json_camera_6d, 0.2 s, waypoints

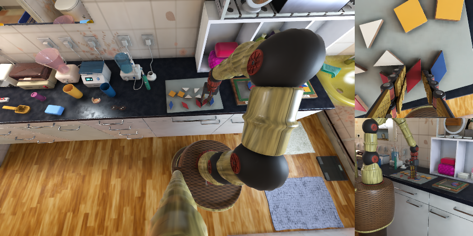R 210 -131 884, 0 36 93, 98 17 -7, 33. Camera 812, 0 -36 -93
{"arm": {"position": [0.210, -0.131, 0.884], "rotation": [0.182, -0.917, 0.355, 0.983, 0.170, -0.065], "gripper": 0.033}}

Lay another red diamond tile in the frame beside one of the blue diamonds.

{"arm": {"position": [0.210, -0.131, 0.884], "rotation": [0.182, -0.917, 0.355, 0.983, 0.170, -0.065], "gripper": 0.027}}
